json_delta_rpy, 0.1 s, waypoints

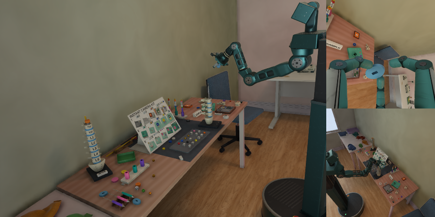R 703 99 463, 84 -27 -47, -2 -88 47, 42, tips 0 -28 136, 27 16 139, -24 14 137. Base. Camera -792 1496 841, 82 -46 -33, -52 -84 -12

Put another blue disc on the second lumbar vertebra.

{"arm": {"position": {"x": -14.2, "y": 25.3, "z": -4.5}, "rotation": {"roll": 8.2, "pitch": 7.3, "yaw": -5.8}, "grip": 0.18, "thumb": {"thumb_x": 0.0, "thumb_y": 6.9, "thumb_z": -3.0}, "index": {"index_x": 0.2, "index_y": 0.2, "index_z": 0.1}, "middle": {"middle_x": 9.0, "middle_y": -5.0, "middle_z": -4.9}}, "base": {"forward": 0.1, "left": 0.0, "turn_left": 0.0}}
